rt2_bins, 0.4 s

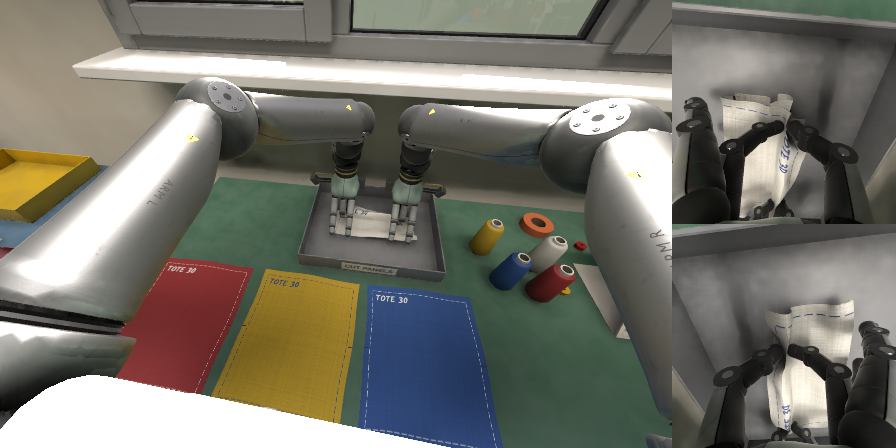R 663 -92 832, 0 0 -100, -100 0 0, 3, tips 0 -10 143, 23 87 140, 0 10 144, -23 89 140. L 664 75 831, 0 1 -100, 100 1 0, 3, tips 0 13 143, 23 -90 139, 0 -7 143, -23 -88 140. Base. Camera 134 13 1374, 65 11 -75, 16 -99 0

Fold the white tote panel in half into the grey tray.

0 133 128 129 128 128 128 180 128 123 128 128 134 124 128 134 129 128 133 124 133 128 129 128 128 128 180 128 132 129 128 125 126 128 122 129 128 123 124 128 128 128
